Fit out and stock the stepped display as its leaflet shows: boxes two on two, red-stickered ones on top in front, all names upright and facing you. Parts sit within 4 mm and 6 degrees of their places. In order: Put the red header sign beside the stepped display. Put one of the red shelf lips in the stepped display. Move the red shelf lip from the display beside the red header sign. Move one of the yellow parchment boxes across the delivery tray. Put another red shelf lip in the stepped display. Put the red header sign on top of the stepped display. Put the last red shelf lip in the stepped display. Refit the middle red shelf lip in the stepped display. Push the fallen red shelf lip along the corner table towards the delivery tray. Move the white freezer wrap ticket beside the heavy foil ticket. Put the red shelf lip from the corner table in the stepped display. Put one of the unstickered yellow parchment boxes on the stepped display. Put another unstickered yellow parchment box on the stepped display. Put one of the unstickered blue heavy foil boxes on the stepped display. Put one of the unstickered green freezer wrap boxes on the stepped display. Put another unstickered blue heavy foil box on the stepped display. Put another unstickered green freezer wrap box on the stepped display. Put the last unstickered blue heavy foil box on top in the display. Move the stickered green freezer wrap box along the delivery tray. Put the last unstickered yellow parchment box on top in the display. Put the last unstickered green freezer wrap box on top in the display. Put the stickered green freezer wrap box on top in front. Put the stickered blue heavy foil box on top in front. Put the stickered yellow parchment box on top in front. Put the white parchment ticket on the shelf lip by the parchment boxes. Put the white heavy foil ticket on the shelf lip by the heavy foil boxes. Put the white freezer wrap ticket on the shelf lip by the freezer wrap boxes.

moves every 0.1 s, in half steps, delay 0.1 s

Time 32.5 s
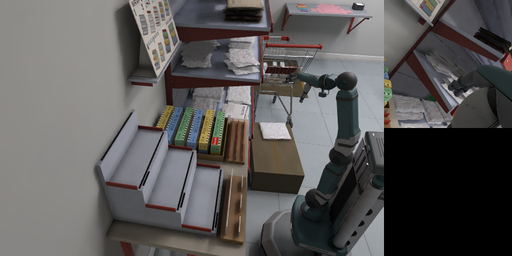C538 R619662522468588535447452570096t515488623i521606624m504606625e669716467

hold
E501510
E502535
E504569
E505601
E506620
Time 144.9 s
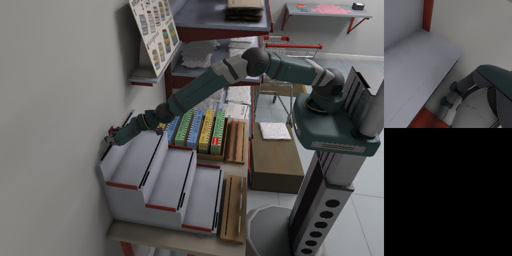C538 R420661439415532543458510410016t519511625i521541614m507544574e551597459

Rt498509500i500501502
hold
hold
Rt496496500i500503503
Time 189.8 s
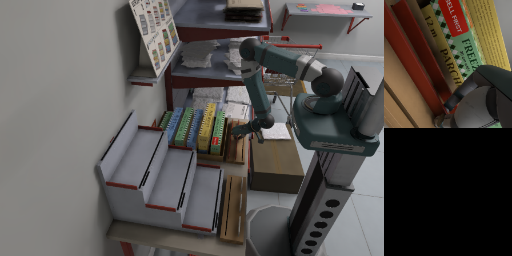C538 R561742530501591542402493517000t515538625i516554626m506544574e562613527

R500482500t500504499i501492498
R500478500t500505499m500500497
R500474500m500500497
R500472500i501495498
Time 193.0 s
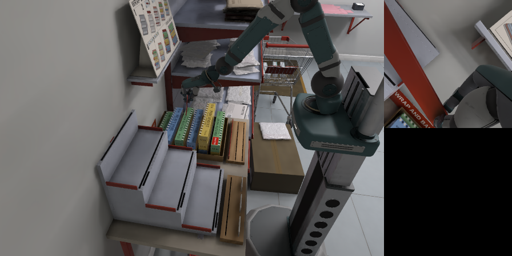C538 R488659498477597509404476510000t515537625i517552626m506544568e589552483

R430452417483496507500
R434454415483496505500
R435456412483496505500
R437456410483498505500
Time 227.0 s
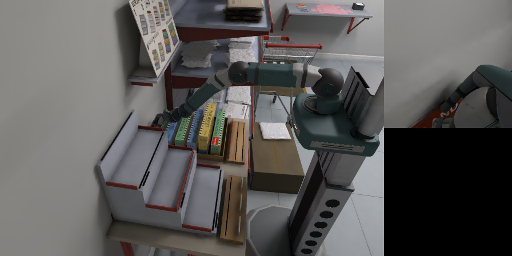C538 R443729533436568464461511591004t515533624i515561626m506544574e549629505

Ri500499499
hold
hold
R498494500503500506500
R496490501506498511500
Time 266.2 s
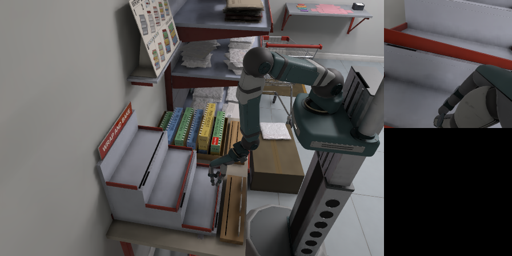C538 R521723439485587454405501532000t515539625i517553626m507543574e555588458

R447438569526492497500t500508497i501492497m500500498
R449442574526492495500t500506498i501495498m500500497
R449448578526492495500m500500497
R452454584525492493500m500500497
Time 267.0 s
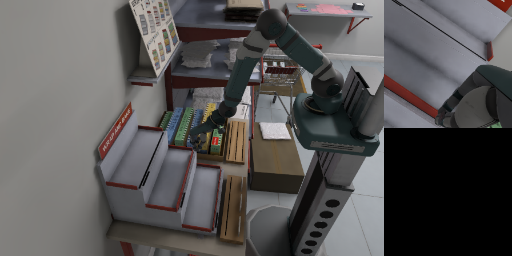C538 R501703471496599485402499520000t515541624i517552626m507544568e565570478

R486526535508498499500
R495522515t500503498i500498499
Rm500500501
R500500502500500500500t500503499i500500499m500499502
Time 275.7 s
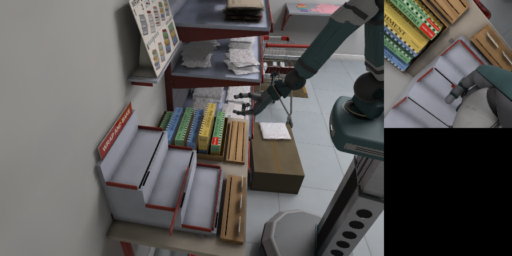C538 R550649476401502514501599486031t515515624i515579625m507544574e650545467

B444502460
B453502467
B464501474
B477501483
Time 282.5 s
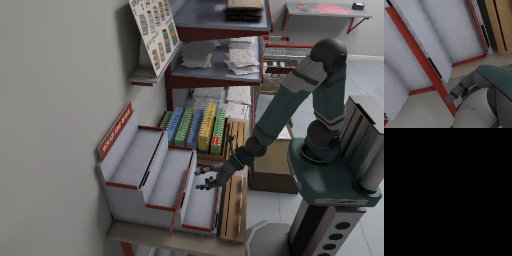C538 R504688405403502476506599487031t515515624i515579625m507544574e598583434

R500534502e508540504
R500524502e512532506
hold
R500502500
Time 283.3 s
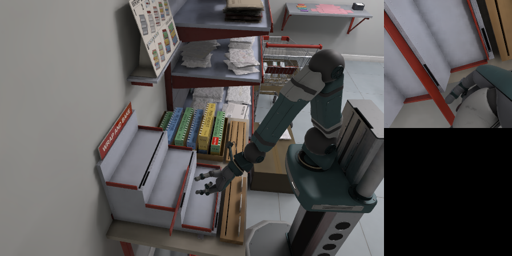C538 R504693406403502476506599487031t515515624i515579625m507544574e600589434

R491540478498496504500
R485556465498494504500
R482560457498492504500
R484560451498490504500
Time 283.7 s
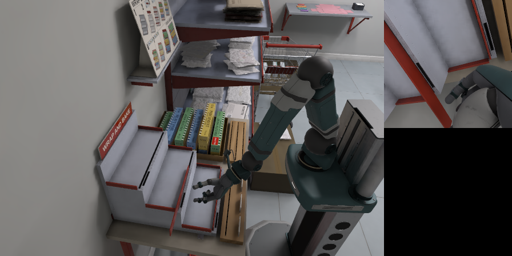C538 R501703399404500473503599486031t515515624i515579625m507544574e587594428

R480558451498490506500
R468554453
R458546460500496502500
R455528474500498502500
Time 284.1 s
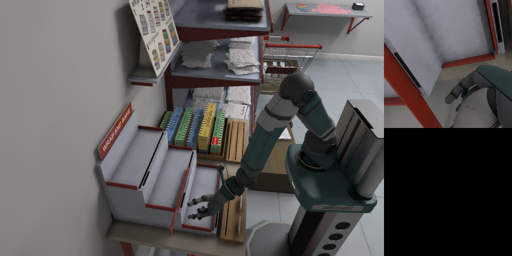C538 R495714390405496468501599486031t515515624i515579625m507544574e574604420

R459512488
R476504495500502500500
R492500498
hold
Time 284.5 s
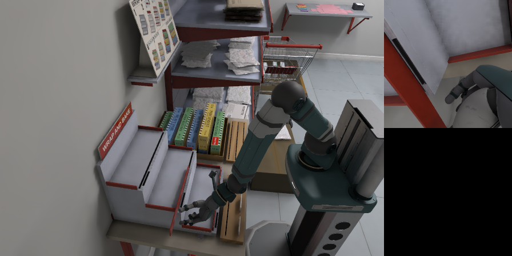C538 R489716388405496468501599486031t515515624i515579625m507544574e571607419

hold
R488500500
R478498499
R472498499500502500500
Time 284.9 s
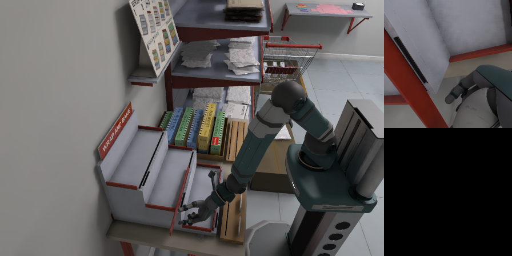C538 R487715388405496469500599486031t515515624i515579625m507544574e570608419

R476498501
R486498501
hold
hold
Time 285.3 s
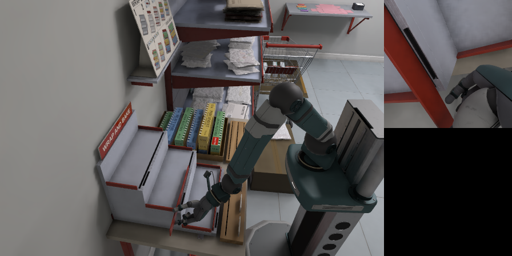C538 R484715388405496470500599486031t515515624i515579625m507544574e569608419

R500500502t500507500i500495500
hold
Rt500506500
Rt500504500i500496500
Rt500504500i500496500
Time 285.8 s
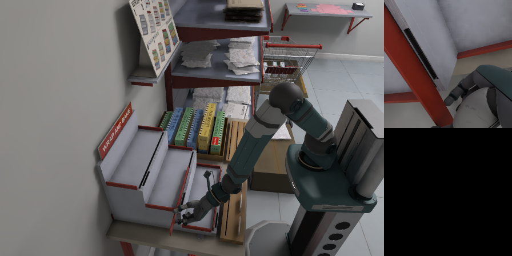C538 R484715388405496470500599486021t515522624i515573625m507544574e569608419

Rt500504500i500496500
Rt500499500i500496500
Ri500499500
Rt501507498i501496499
Rt501513497i501490498m500500497
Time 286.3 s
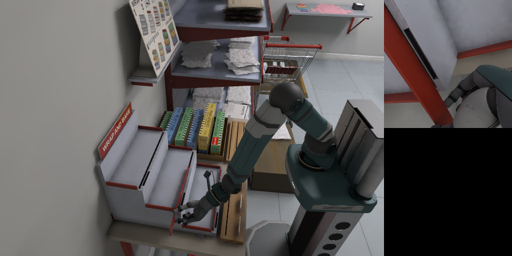C538 R484715388405496470500599486019t515522625i515570625m507544574e569608419

Rt501517496i502486496
Rm500500497
Ri502486497m500500497
R500500500m500500497
Rm500500497
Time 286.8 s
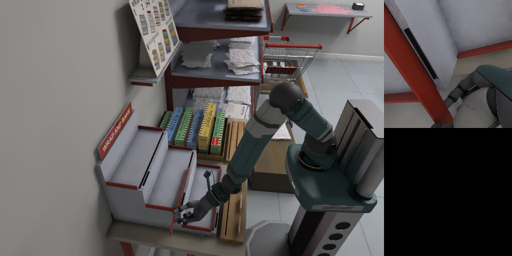C538 R484715388405496470500599486016t515525624i516569625m507544570e569608419

R500498500m500500497
R500490502496502500500
R500480504490506500500i501486496m500500497
R502468506486510501500
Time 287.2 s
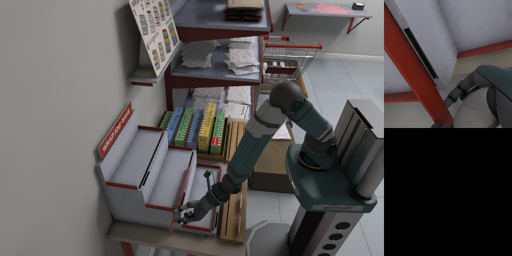C538 R484714388404495471500599484016t515525624i516569625m507544566e571607420

R502460506482512501500
R504452510478514501500t502515496m500501498
R504446512474514501500
R505444514474516499500
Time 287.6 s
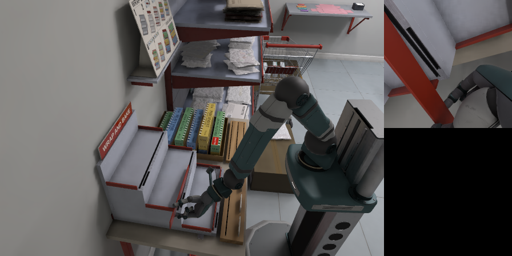C538 R484705390402492480498596470016t515525624i515569625m507544563e576602423

R505446516474516499500
R505450518474516499500
R505456518476514499500
R503462516482512497500
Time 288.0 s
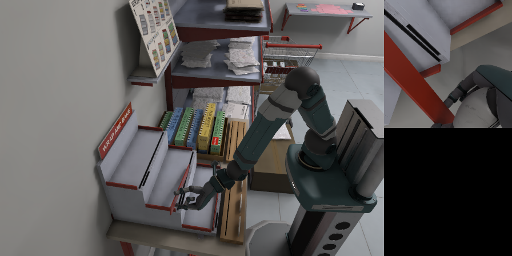C538 R485694394401490493495588453016t515525624i515569625m507545563e583597426

R503472514486510497500
R502484510
R500494504496502500500
hold
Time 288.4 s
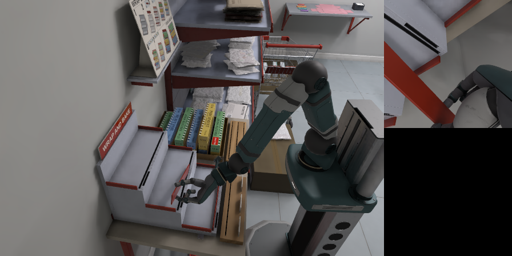C538 R486689397400491499493584447016t515525624i515569625m507545563e587595428

hold
R500492506496502498500
R502484510492506496500
R505474516486510495500
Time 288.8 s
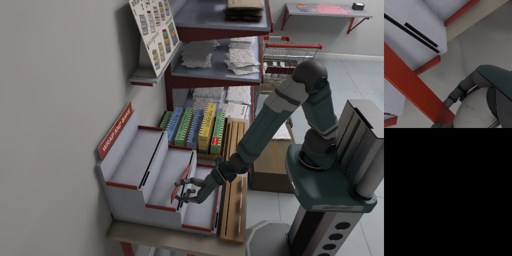C538 R486688397400492500493583445016t515525624i515569625m507545563e588594429

R505468518482512493500
R505464522480514491500
R505462526478516491500
R503462528478518489500
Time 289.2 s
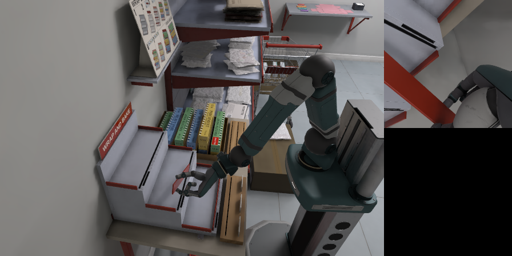C538 R487682401401498510492576435016t515525624i515569625m507545563e595591432

R503464528477518487500
R503468526479518487500
R505470526481518485500
R503472524481518483500
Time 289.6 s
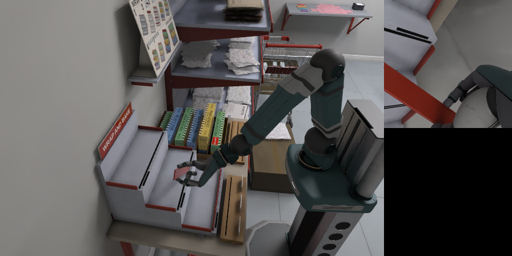C538 R488675407403510522490566425016t515525624i515569625m507545563e603588436

R503474524481518483500
R503478520483518481500
R503478518487516481500
R500472512491512486500
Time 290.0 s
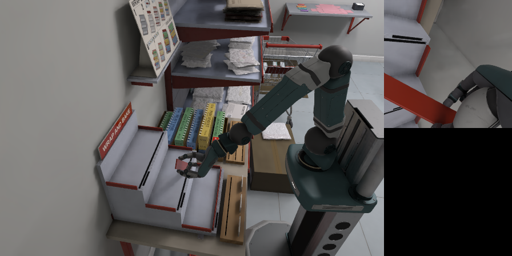C538 R489671412409526531488557419016t515525624i515569625m507545563e608587438

R498466506496506492500
R498466502
R500474502
R500484502
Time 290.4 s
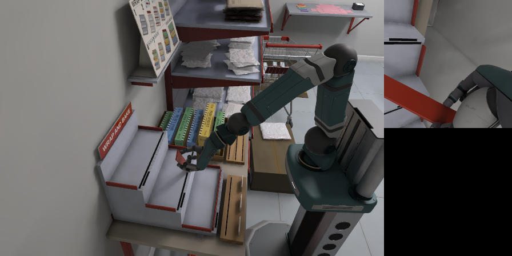C538 R489665413411531534488556418016t516525624i515569625m507545563e611586439

hold
hold
hold
hold
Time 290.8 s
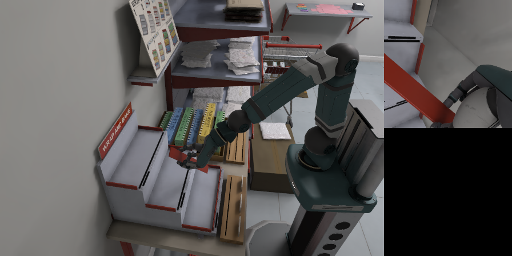C538 R489663413411531534488556418016t516525624i515569625m507545563e612586439

R502496488500498504500
R501492474498494506500
R494490456494494508500
R484490445488496506500
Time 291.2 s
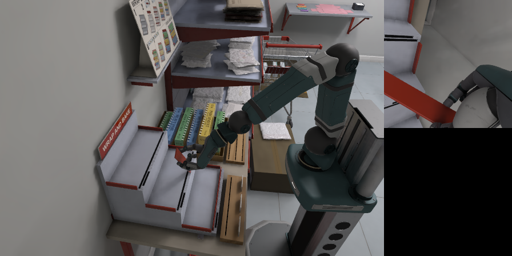C538 R489662410410529531489555417016t516525624i515569625m507545563e611586439

R467494433480500503500t499514497
R457500426474504497500
R449504424470508495500
R447506422470508495500
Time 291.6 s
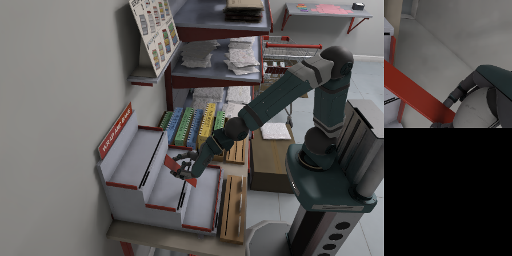C538 R481662396410533528487541410017t515525624i515569625m507545563e602588434

R445508424472508497500
R443510426474506499500
R441514428476504501500
R441516430478502505500
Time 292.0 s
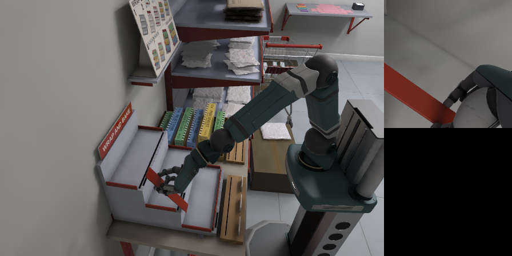C538 R469664382412540526482523404017t515525624i515569625m507545563e589594427

R439518432482500509500
R437520436486498511500
R434526443492496512500
R430530449499496516500
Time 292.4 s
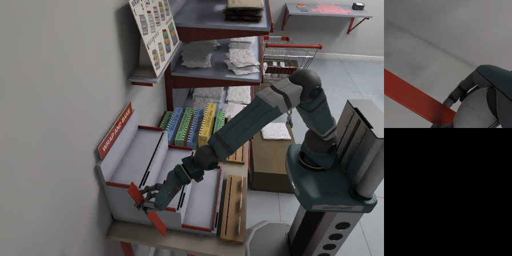C538 R456668368410538522481511402017t515525624i515569625m507545563e576603419

R426534459509494520500
R425538469517492521500
R429540483525492519500
R434540495529492519500
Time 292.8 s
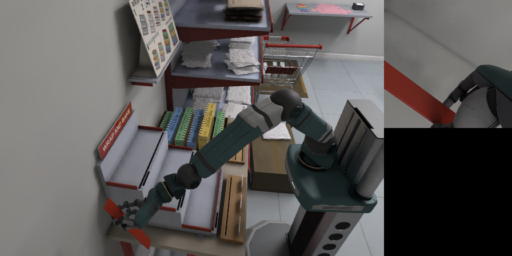C538 R440675361405525520484517403017t515525624i515569625m507545563e564617413

R438538503533492519500
R438538509535492517500
R436538511535492513500
R434538513532494511500
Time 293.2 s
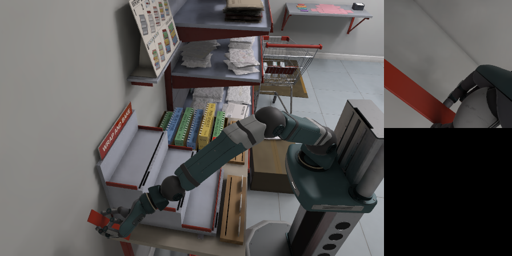C538 R427682361402510519486537408017t515525624i515569625m507545563e554631411

R436536509528494509500
R442530504520496507500
R454522500512498506500
R466514499
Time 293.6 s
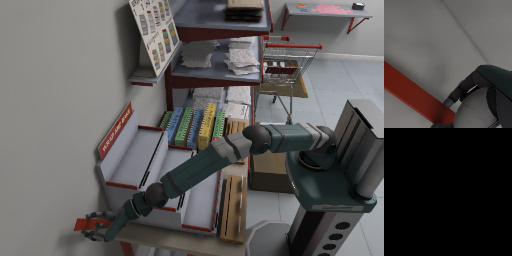C538 R414689363401502517486551415017t515525624i515569625m507545563e547648410

R482508499
hold
hold
hold
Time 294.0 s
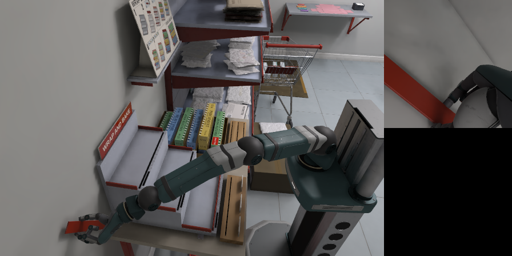C538 R411690362401500517486553416017t515525624i515569625m507545563e546654410

R496504500502500502500
R494508498504498502500
R494512496506498502500
R494512496506498502500
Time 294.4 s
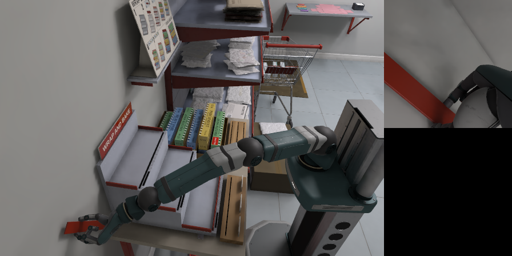C538 R410691362401499516486554417017t515525624i515569625m507545563e545657409

R492514496506498502500
R492512498
R496508498
R500500500502500502500
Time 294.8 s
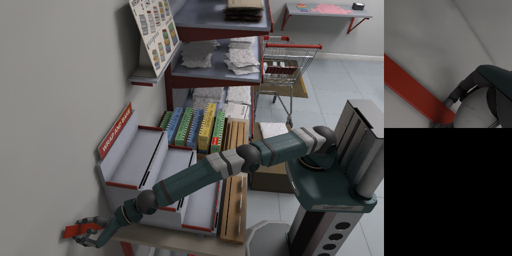C538 R409694361401498515486556419017t515525624i515569625m507545563e545664409

hold
R500498500
hold
hold
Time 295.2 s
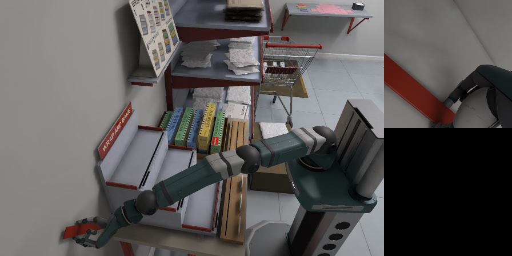C538 R409694361401497515486557419017t515525624i515569625m507545563e545664409

R500504504504500498500
R500510506506498498500
R500514506508498498500
R502514506508498500500
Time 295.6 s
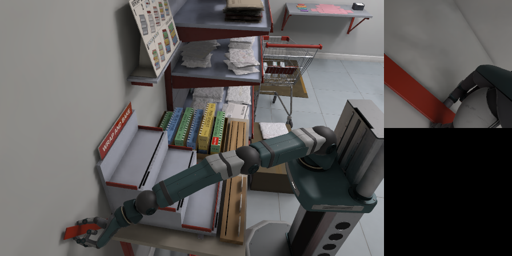C538 R409695362401498514488559421017t515525624i515569625m507545563e545664409

R502512508508498500500
R502512510508498498500
R500512510508498498500
R500510508506498498500
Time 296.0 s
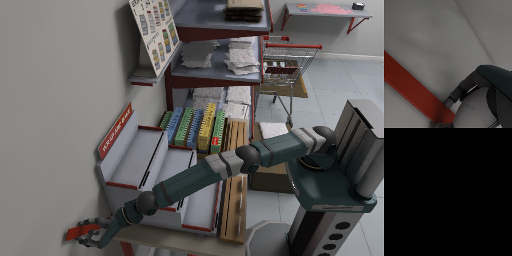C538 R409698363401498513489564424016t516525624i515569625m507545563e544664410

R500506506504500498500
hold
Rt499515496
hold
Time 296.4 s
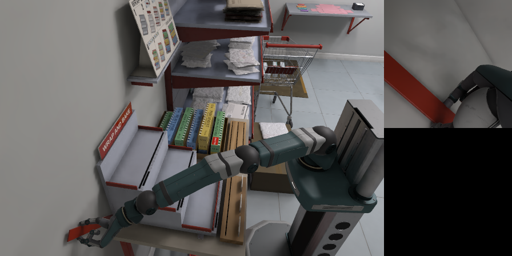C538 R409699364401499512490566425016t515525624i515569625m507545563e544664410

hold
hold
hold
R500498502
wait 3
R500502506504500500500
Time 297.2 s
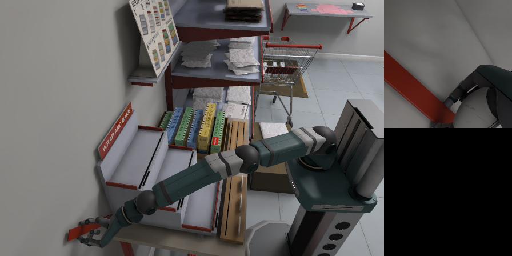C538 R409699364401499512490566425016t515525624i515569625m507545563e544664410

R500502510506500500500
R500502512506500498500
R502504510504500498500
hold
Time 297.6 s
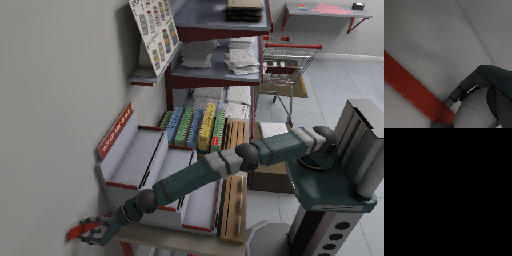C538 R409700366401499512491568428016t515525624i515569625m507545563e544662411

R500500504502500500500
hold
hold
hold
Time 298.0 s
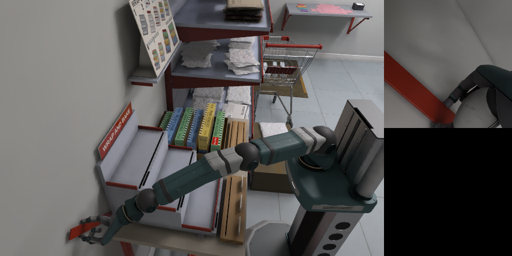C538 R409700366401499512491569428016t515525624i515569625m507545563e544661411

R500504504504498500500
R500510508508498500500t498514496i503485496
R500514510508498500500
R500514510508498500500
R502514508508498500500
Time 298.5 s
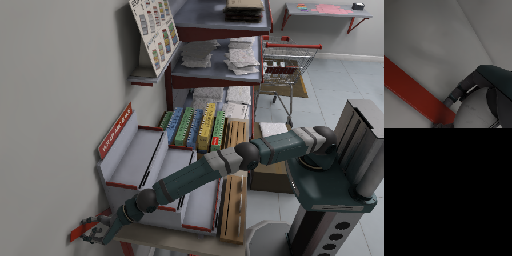C538 R410702367401499510492572431016t513525624i516569625m507545563e544661411

R502514508508498500500t502514497
R502512510508498502500
R500510510508498502500
R500506506
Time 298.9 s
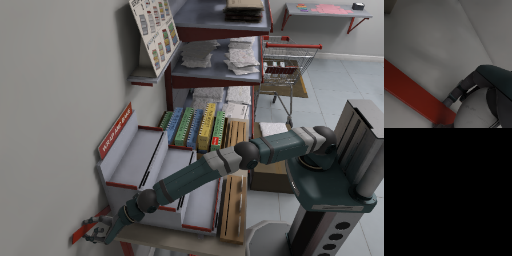C538 R410705369400498508493576435016t513525624i516569625m507545563e544660412

R500504502
hold
Rt503515497i501486496
hold
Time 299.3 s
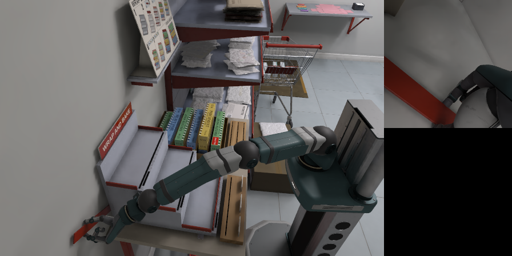C538 R410705370400497508493577436016t513525624i516569625m507545563e544660412

R500492498498500500500
R500484494496502500500
R498476490494502500500
R498472490492502500500
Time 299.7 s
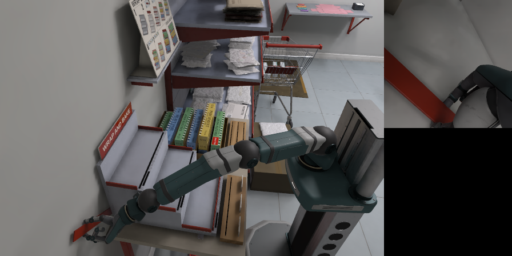C538 R410703369400498508493575435016t516526624i515569625m507545563e544660412

R498472488492502500500
R500470488492502500500
R500470488490502500500t498514496
R500470488490502500500
